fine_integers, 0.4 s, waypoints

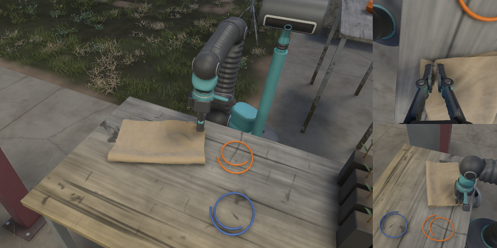R 330 155 30, 1 2 -100, 72 69 2, 7. Camera 823 641 662, -49 -56 -67, -77 64 3
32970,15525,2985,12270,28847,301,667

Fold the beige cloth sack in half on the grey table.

32881,14057,8308,12272,28842,296,674
